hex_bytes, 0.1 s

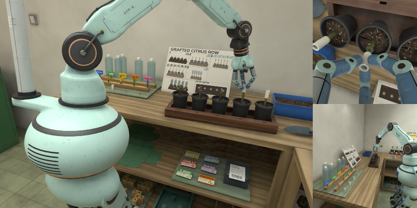R 407 297 942, 29 95 8, -74 17 66, 11, tips 0 -13 146, 12 7 146, -12 7 146. Base. Camera 474, 1 39 92, 100 -2 0

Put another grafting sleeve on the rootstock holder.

807806820800800800FFF800800800800800800800800800800800800
